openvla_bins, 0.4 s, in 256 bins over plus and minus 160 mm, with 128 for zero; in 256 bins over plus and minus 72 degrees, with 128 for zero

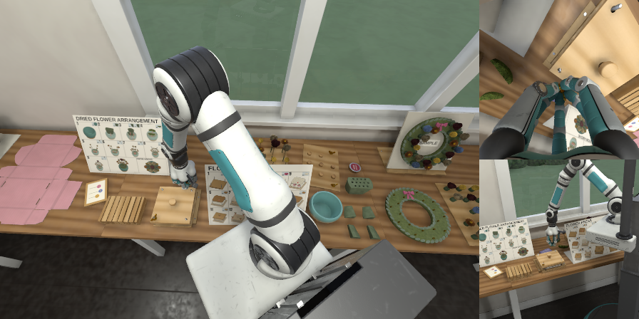R -230 99 931, -2 56 83, -96 -25 14, 8, tips 0 -8 147, 15 -4 146, 9 13 146, -5 9 148, -10 -2 147. Base. Camera 942, 0 -58 -82

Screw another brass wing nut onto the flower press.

132 136 128 127 127 123 0 128 127 129 128 128 128 128 128 128 128 128 128 128 128 128 128 128 128
